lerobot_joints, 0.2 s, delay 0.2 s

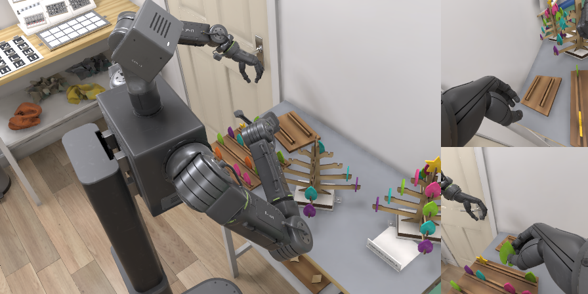R joints 30 16 -62 121 11 -64 83, 405 133 189, -3 70 -72, 99 12 8, 1, tips 12 34 103, 17 49 106, 4 46 105, -10 61 102, -23 63 92. L joints 103 74 -125 91 -47 35 136, 517 358 182, -2 -21 -98, -81 57 -11, 14, tips 10 -28 104, 18 -55 105, 3 -54 105, -10 -61 102, -23 -63 92. Torso joints 844. Base. Camera -123 -820 1139, 27 68 -69, 87 -48 -13
{"right_j1.pos": 29.9, "right_j2.pos": 16.1, "right_j3.pos": -61.6, "right_j4.pos": 121.1, "right_j5.pos": 11.3, "right_j6.pos": -64.2, "right_j7.pos": 82.6, "right_grip.pos": 1, "right_thumb_x.pos": 11.5, "right_thumb_y.pos": 33.9, "right_thumb_z.pos": 103.2, "right_index_x.pos": 17.1, "right_index_y.pos": 48.8, "right_index_z.pos": 105.6, "right_middle_x.pos": 3.6, "right_middle_y.pos": 45.9, "right_middle_z.pos": 105.4, "right_ring_x.pos": -10.5, "right_ring_y.pos": 61.2, "right_ring_z.pos": 102.4, "right_little_x.pos": -23.2, "right_little_y.pos": 63.3, "right_little_z.pos": 92.1, "left_j1.pos": 103.0, "left_j2.pos": 74.3, "left_j3.pos": -124.6, "left_j4.pos": 90.9, "left_j5.pos": -46.9, "left_j6.pos": 35.1, "left_j7.pos": 136.5, "left_grip.pos": 17, "left_thumb_x.pos": 10.4, "left_thumb_y.pos": -28.0, "left_thumb_z.pos": 103.8, "left_index_x.pos": 17.7, "left_index_y.pos": -54.6, "left_index_z.pos": 105.2, "left_middle_x.pos": 3.1, "left_middle_y.pos": -54.1, "left_middle_z.pos": 104.9, "left_ring_x.pos": -10.5, "left_ring_y.pos": -61.3, "left_ring_z.pos": 102.4, "left_little_x.pos": -23.1, "left_little_y.pos": -63.4, "left_little_z.pos": 92.0, "t1.pos": 843.9, "forward.pos": 0.0, "left.pos": 0.0, "turn_left.pos": 0.0}

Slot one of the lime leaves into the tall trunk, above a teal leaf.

{"right_j1.pos": 43.4, "right_j2.pos": 28.0, "right_j3.pos": -50.0, "right_j4.pos": 130.1, "right_j5.pos": 44.5, "right_j6.pos": -67.8, "right_j7.pos": 72.8, "right_grip.pos": 0, "right_thumb_x.pos": 11.5, "right_thumb_y.pos": 37.8, "right_thumb_z.pos": 102.1, "right_index_x.pos": 17.9, "right_index_y.pos": 40.1, "right_index_z.pos": 104.2, "right_middle_x.pos": 2.6, "right_middle_y.pos": 48.6, "right_middle_z.pos": 104.6, "right_ring_x.pos": -10.5, "right_ring_y.pos": 61.2, "right_ring_z.pos": 102.3, "right_little_x.pos": -23.2, "right_little_y.pos": 63.4, "right_little_z.pos": 92.1, "left_j1.pos": 102.9, "left_j2.pos": 74.4, "left_j3.pos": -124.6, "left_j4.pos": 91.0, "left_j5.pos": -46.9, "left_j6.pos": 35.0, "left_j7.pos": 136.4, "left_grip.pos": 17, "left_thumb_x.pos": 10.3, "left_thumb_y.pos": -28.1, "left_thumb_z.pos": 103.8, "left_index_x.pos": 17.7, "left_index_y.pos": -54.5, "left_index_z.pos": 105.2, "left_middle_x.pos": 3.1, "left_middle_y.pos": -54.2, "left_middle_z.pos": 104.9, "left_ring_x.pos": -10.4, "left_ring_y.pos": -61.9, "left_ring_z.pos": 102.3, "left_little_x.pos": -23.1, "left_little_y.pos": -63.5, "left_little_z.pos": 92.0, "t1.pos": 844.2, "forward.pos": 0.1, "left.pos": -0.1, "turn_left.pos": 0.0}
